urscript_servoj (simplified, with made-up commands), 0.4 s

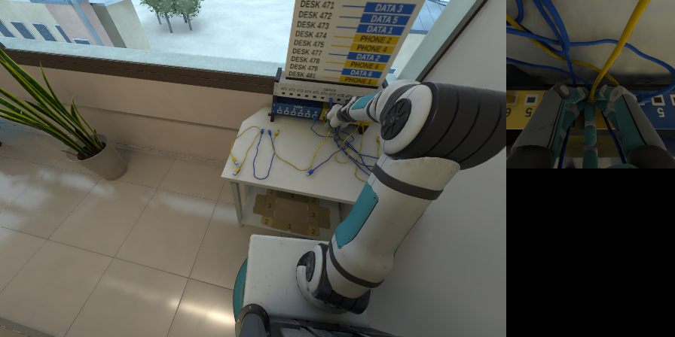R joints 13 20 106 27 10 -67, 732 -134 85, 71 -9 -70, 63 52 58, 10, tips 0 -19 147, 18 -2 147, 11 7 146, -4 4 138, -8 -8 147. Torso joints 479. Base. Camera 11 193 616, 58 5 -81, 9 -100 0
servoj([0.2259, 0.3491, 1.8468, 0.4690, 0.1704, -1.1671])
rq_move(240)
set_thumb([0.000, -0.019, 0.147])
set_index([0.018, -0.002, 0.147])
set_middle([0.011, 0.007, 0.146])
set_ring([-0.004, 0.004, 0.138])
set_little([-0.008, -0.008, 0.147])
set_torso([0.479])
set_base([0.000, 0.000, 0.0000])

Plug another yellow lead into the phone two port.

servoj([0.2242, 0.3416, 1.8649, 0.5437, 0.1425, -1.2403])
rq_move(235)
set_thumb([0.000, -0.017, 0.145])
set_index([0.014, -0.005, 0.144])
set_middle([0.009, 0.010, 0.144])
set_ring([-0.011, 0.014, 0.145])
set_little([-0.012, -0.006, 0.145])
set_base([0.000, 0.000, 0.0001])
